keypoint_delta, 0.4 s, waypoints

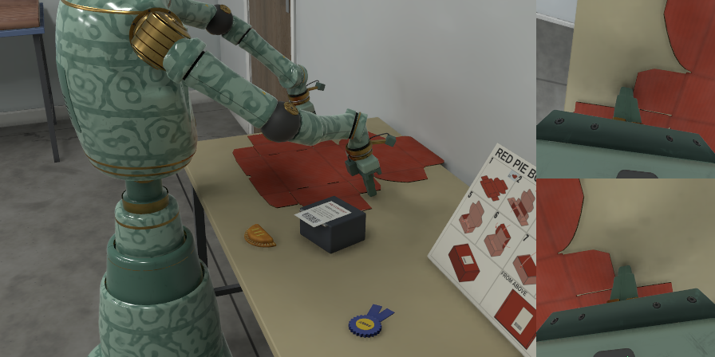R 260 843 1689, 28 96 10, 30 1 -95, 0. L 117 843 2124, 26 96 9, 31 1 -95, 0. Base. Camera 1638, -1 43 90, 100 2 0

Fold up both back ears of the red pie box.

R500499516498501498498501498 L508500496499500500499500500 B500500500
